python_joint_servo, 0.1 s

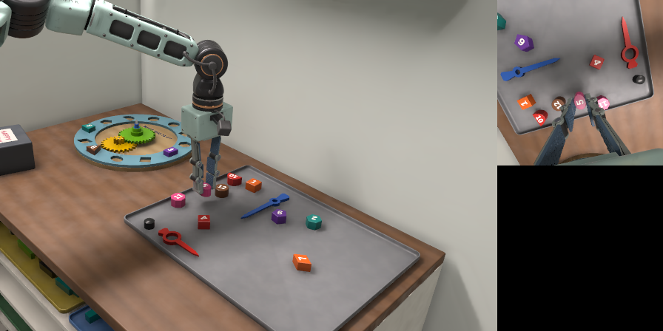R joints -21 69 -59 72 59 69 59, 639 -96 62, 1 0 -100, -99 15 -1, 24. Torso joints 320. Base. Camera -129 -754 639, 72 51 -46, 61 -79 8
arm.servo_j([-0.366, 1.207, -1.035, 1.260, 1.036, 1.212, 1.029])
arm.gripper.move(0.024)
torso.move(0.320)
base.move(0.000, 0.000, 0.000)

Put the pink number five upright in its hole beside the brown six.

arm.servo_j([-0.460, 1.185, -1.047, 1.290, 1.024, 1.222, 1.081])
arm.gripper.move(0.000)
